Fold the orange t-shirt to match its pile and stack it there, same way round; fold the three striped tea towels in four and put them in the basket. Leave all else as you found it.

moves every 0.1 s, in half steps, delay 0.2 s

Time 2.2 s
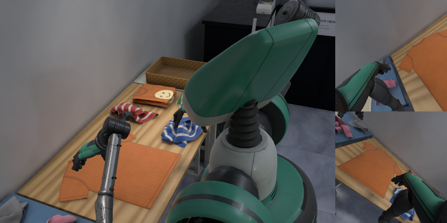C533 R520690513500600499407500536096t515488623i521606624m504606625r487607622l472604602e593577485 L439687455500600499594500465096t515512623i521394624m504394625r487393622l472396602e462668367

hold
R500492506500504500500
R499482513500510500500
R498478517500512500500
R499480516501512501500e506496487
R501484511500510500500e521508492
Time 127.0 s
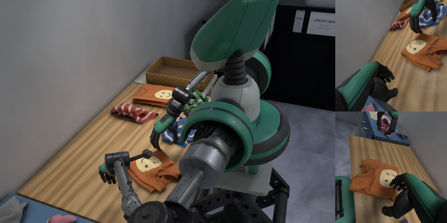C533 R496720524513599497410511459073t515503625i521591625m504591625r487590622l472593608e566651599 L453712462500600500541500409024t515473624i521434625m504434625r488433622l472431610e492647362

R488502484499470504500l500502499 L482498490
R486502485499472504500 L484498488
R486502485499470507500 L484500488
R488502484499470507500 L484500488
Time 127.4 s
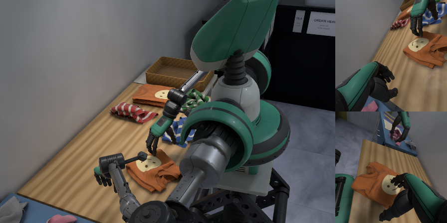C533 R493721521509600499421507439090t515494624i521600625m504599625r487599622l473598606e561652599 L449712459500600500541500409024t515473624i521434625m504434625r488433622l472431610e492646362

R488502484497470506500 L484500488
R488502484499470504500 L484500488
R486502485500472506500 L484500488
R486502485500472506500 L484500488500502500500
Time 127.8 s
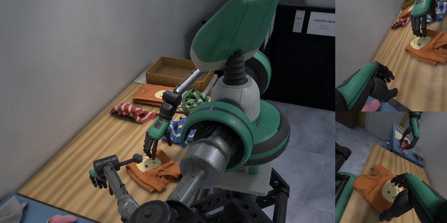C533 R490722517505600500436503423090t515494625i521600625m504599625r487599622l472599605e556652598 L445712456500600500541500409024t515473624i521434625m504434625r488433622l472431610e493645362

R486504482499470504500 L481500488
R486506482499470504500 L477498487
R485512478499470504500 L469500486
R484516475499470501500 L465500485
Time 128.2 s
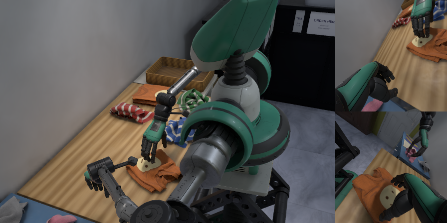C533 R487722514501600500454501411090t515494625i521600625m504599625r487599622l472599605e550654596 L441712454500600500540500408024t515473624i521434625m504434625r488433622l472431610e493645362

R486520474500470500500 L464500484
R486524477500472500500e456510480 L465500485
R491532486500482500500 L477500490
R497538495 L490498496
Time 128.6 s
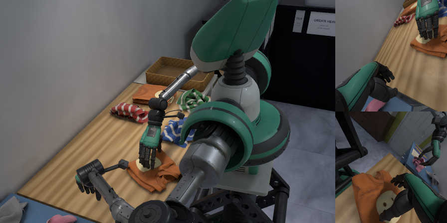C533 R484726509500600500475500403090t515494625i521600625m504599625r487599622l472599605e541656592 L434712450500600500540500408024t515473624i521434625m504434625r488433622l472431610e491646363

R501534499500498500500
R500524500 L500498500
R500514500
hold
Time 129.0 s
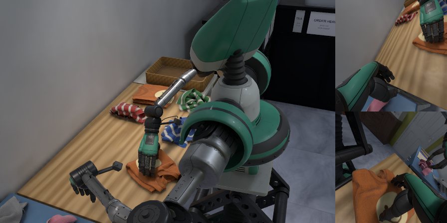C533 R483733507501600500481500402090t515494625i521600625m504599625r487599622l472599605e539660590 L432712449500600500540500408024t515473624i521434625m504434625r488433622l472431610e491647363

hold
hold
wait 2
R500502500
hold
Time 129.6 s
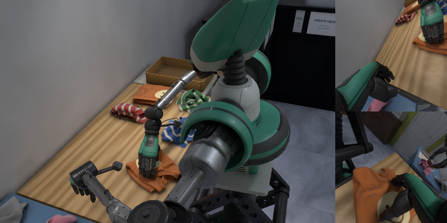C533 R483735507500600500481500402090t515494625i521600625m504599625r487599622l472599605e539660590 L432712449500600500540500408024t515473624i521434625m504434625r488433622l472431610e491647363

R500504500
hold
R503504500
hold
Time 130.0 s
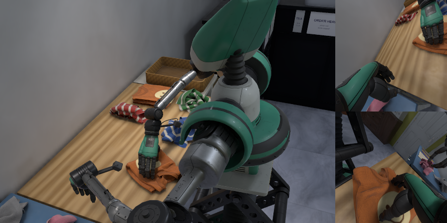C533 R483735507500600500481500402090t515494625i521600625m504599625r487599622l472599605e539660590 L432712449500600500540500408024t515473624i521434625m504434625r488433622l472431610e491647363

R500502500
R500502500
R500504500
hold
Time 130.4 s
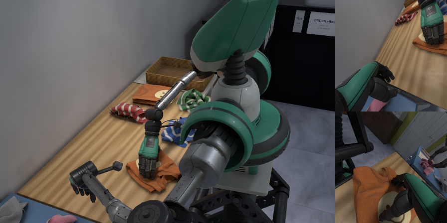C533 R483736507500600500481500402090t515494624i521600625m504599625r487599622l472599605e539660590 L432712449500600500540500408024t515473624i521434625m504434625r488433622l472431610e491647363

Rt501501500
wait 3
Rm501501500
R497502500500502500500
R492502503500506500500
R485502505500510500500i500499500
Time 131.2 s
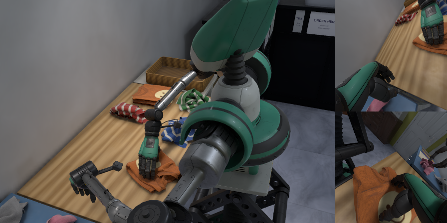C533 R483736507500600500481500402090t515494624i521600625m504599625r487599622l472599605e539661590 L432712449500600500540500408024t515473624i521434625m504434625r488433622l472431610e491647363

R479502508501512501500
R476502508501514501500
R475500510500514500500t499501500m499500501
R478502510500516500500
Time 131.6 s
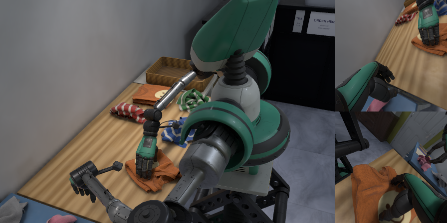C533 R479737509500600500471500404090t516494624i521599625m505600625r487599622l472599605e538661589 L432712449500600500540500408024t515473624i521434625m504434625r488433622l472431610e491647363

R482502508499518501500
R485502505499520501500t499500500m499500500
R488502505500522500500
R488502505501524501500t498500500
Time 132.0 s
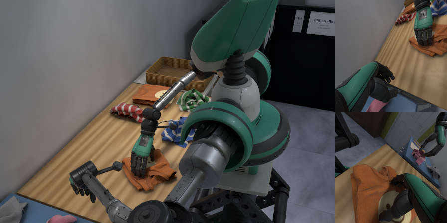C533 R475737510500600500460500408090t516495624i521599625m504600626r487599622l472599605e539661589 L432712449500600500540500408024t515473624i521434625m504434625r488433622l472431610e491647363

R488502505501524501500
R488502505500522500500
R488502505500522500500
R488502505500522500500m499500499
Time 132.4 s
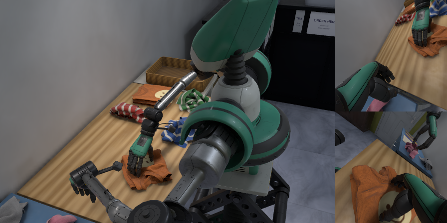C533 R472737511500600500445500416091t514494624i521599625m504600626r487599622l472599605e539661590 L432712449500600500540500408024t515473624i521434625m504434625r488433622l472431610e491647363

R489502506500522500500t500501500
R489502506500522500500i500500501
R488502505500522500500t501502501
R489504503500522500500
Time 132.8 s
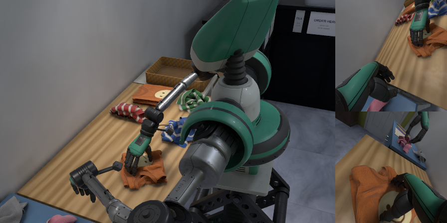C533 R470737512500600500432500426091t514494624i521599625m503599625r487599622l472599605e540663589 L432712449500600500540500408024t515473624i521434625m504434625r488433622l472431610e491647363

R489502503500524500500m500500501
R490502505501524499500m501500501
R488502505501522501500i499501500m501498501r500498500l500499500
R488504505501522501500t501507501i500499500m500497500r500495500l500497502
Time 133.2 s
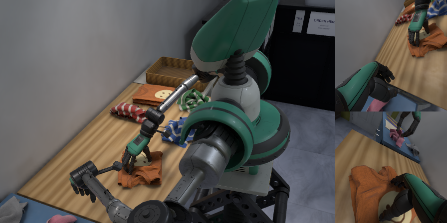C533 R467737513500600500421500439091t514494625i521599626m504600625r487599622l472599605e541666588 L432712449500600500540500408024t515473624i521434625m504434625r488433622l472431610e491647363

R489502503500522500500t501513502i500495501m500495500
R489502503500522500500t501519502i500492501m500494500
R488504505500522500500t501515501r500498500l500499500
R489504506500522500500t500506500i500497500m500498500r500498500l500499501
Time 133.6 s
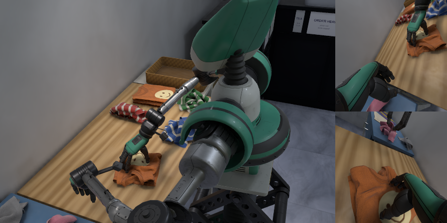C533 R464737513500600500411500454075t515504626i521594627m504594625r487595622l472595607e541669587 L432712449500600500540500408024t515473624i521434625m504434625r488433622l472431610e491647363

R490504505500520500500t500499499i500501499r500498500l500498501
R492504503500516500500t500497499r500497500l500498501
R495504503500512500500t500497499r500497500l500497501
Rm500499500r500497500
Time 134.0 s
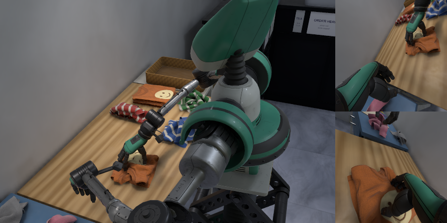C533 R462737514500600500406500466075t515503625i521594626m504593625r487592622l472593608e541671586 L432712449500600500540500408024t515473624i521434625m504434625r488433622l472431610e491647363

Rt500499500l500498501
Rr500498500
Rt501499500
hold
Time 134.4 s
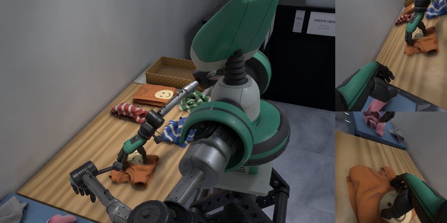C533 R462737514500600500406500467076t514502625i521594626m505592625r487589622l472591609e541672585 L432712449500600500540500408024t515473624i521434625m504434625r488433622l472431610e491647363

hold
Rt500499500
R499502501501502499500
R497502503501508499500
R495502503500514500500
R495504503500518500500i500501499
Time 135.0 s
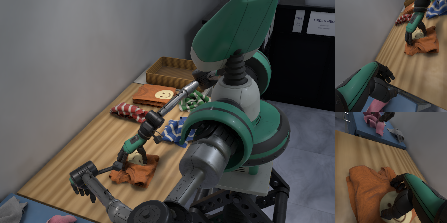C533 R462737514500600500405500470077t514501625i521594626m505592625r487589622l472591609e541672585 L432712449500600500540500408024t515473624i521434625m504434625r488433622l472431610e491647363

R492504503501522501500t501500500
R490502502501526501500
R489502503500526500500
R489502503500526500500
